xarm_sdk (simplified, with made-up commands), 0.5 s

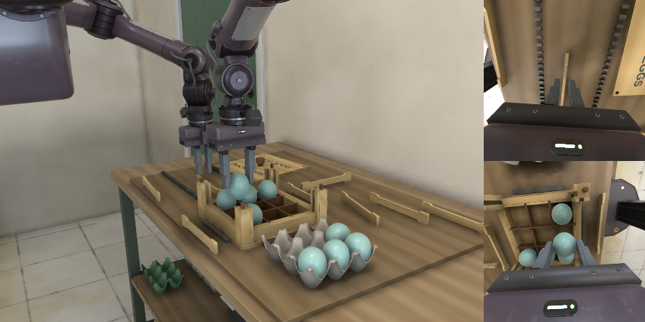R 430 -74 120, 0 -1 -100, -100 4 0, 44. L 486 200 66, 0 0 -100, 100 -6 0, 16. Base. Camera -20 -838 416, 50 82 -28, 85 -52 -3
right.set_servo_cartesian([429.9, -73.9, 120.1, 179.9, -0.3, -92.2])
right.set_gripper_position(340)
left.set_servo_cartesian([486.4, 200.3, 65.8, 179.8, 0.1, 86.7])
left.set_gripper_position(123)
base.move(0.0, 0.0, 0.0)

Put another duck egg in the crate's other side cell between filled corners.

right.set_servo_cartesian([430.7, -69.2, 94.2, 180.1, -0.1, -92.2])
right.set_gripper_position(279)
left.set_servo_cartesian([486.1, 199.2, 64.9, 179.8, 0.0, 86.7])
base.move(0.0, -0.1, 0.0)
